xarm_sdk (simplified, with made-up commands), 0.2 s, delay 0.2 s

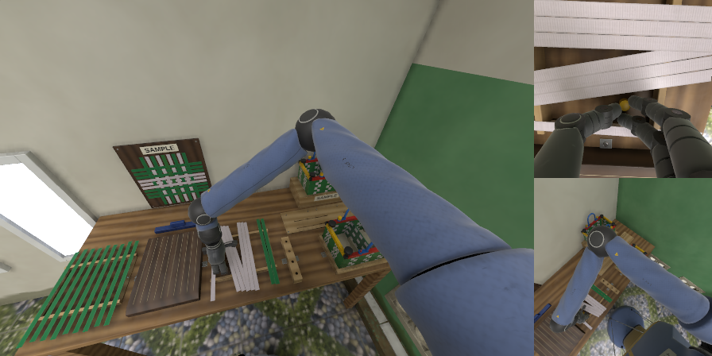R 492 218 23, 0 0 -100, -97 -25 0, 1, tips 0 -14 175, 15 17 179, -15 2 174. Base. Camera 142 2 831, 76 3 -65, 4 -100 0
arm.set_servo_cartesian([492.2, 217.7, 22.8, 179.8, 0.2, -75.7])
arm.set_gripper_position(5)
arm.move_thumb(0.0, -13.7, 175.0)
arm.move_index(15.2, 17.4, 178.7)
arm.move_middle(-15.2, 2.0, 173.9)
base.move(0.0, 0.0, 0.0)

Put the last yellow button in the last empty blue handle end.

arm.set_servo_cartesian([492.1, 217.6, 33.5, 179.8, 0.2, -75.7])
arm.set_gripper_position(0)
arm.move_thumb(0.0, -3.0, 170.3)
arm.move_index(15.2, 1.5, 172.6)
arm.move_middle(-15.2, -0.5, 173.0)
